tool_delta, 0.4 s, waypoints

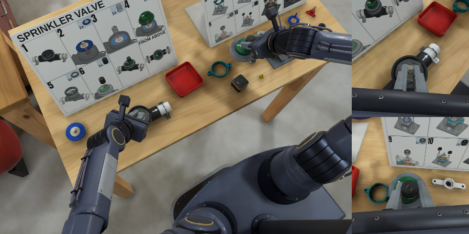R 236 839 547, -40 76 51, 79 0 62, 27. L -113 862 304, 23 78 59, 93 0 -36, 10. Base. Camera 936, 0 94 33, 100 0 0

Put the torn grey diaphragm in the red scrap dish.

R499500500500500500473 L514501487500500500490 B500501500
